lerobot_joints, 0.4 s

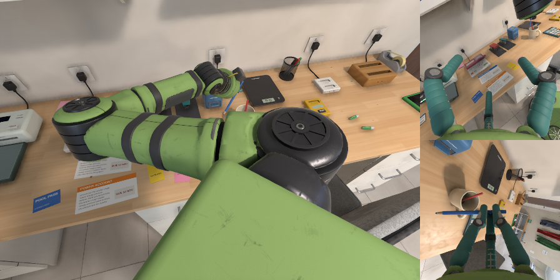R joints 82 -21 104 125 125 32 -137, 297 -574 968, -5 -77 -64, 35 -61 71, 12. L joints 20 36 0 126 -84 71 -20, 438 99 1129, 31 -92 -25, -93 -35 14, 102. Torso joints 758. Camera 88 -61 1417, 31 -49 -81, -85 -53 0
{"right_j1.pos": 82.1, "right_j2.pos": -21.3, "right_j3.pos": 104.4, "right_j4.pos": 125.2, "right_j5.pos": 124.5, "right_j6.pos": 32.2, "right_j7.pos": -136.8, "right_grip.pos": 12, "left_j1.pos": 19.7, "left_j2.pos": 35.9, "left_j3.pos": 0.4, "left_j4.pos": 126.4, "left_j5.pos": -84.3, "left_j6.pos": 71.3, "left_j7.pos": -20.4, "left_grip.pos": 100, "t1.pos": 758.0}

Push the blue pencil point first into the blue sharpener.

{"right_j1.pos": 79.1, "right_j2.pos": -19.7, "right_j3.pos": 105.8, "right_j4.pos": 107.7, "right_j5.pos": 119.0, "right_j6.pos": 5.9, "right_j7.pos": -129.2, "right_grip.pos": 0, "left_j1.pos": 19.5, "left_j2.pos": 35.8, "left_j3.pos": 0.3, "left_j4.pos": 126.3, "left_j5.pos": -84.3, "left_j6.pos": 71.2, "left_j7.pos": -20.7, "left_grip.pos": 100, "t1.pos": 759.1}
